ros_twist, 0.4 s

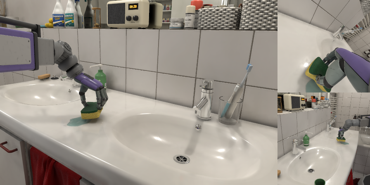R 323 539 891, 0 1 -100, 100 -6 -1, 40, tips 16 19 122, 21 74 123, 3 73 123, -13 70 120, -28 70 108. Camera 371 -249 1162, 15 95 -27, 99 -15 3

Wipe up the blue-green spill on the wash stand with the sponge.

twist: {linear: {x: 0.013, y: -0.020, z: -0.001}, angular: {x: 0.00, y: -0.01, z: -0.08}}
gripper: {position: 0.027}
thumb: {thumb_x: -0.002, thumb_y: -0.006, thumb_z: 0.000}
index: {index_x: 0.000, index_y: 0.003, index_z: 0.001}
middle: {middle_x: 0.000, middle_y: 0.000, middle_z: 0.000}
ring: {ring_x: 0.002, ring_y: -0.003, ring_z: 0.001}
little: {little_x: 0.000, little_y: -0.003, little_z: 0.000}
